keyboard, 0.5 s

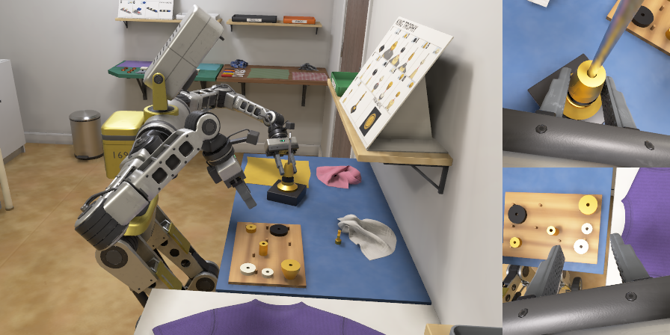R 3 497 952, 48 87 11, 22 0 -98, 55. L 144 649 1442, 23 64 -73, -95 0 -30, 36. Base. Camera 751, 1 41 91, 100 -2 0

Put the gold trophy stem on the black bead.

L> f7 s1 x6
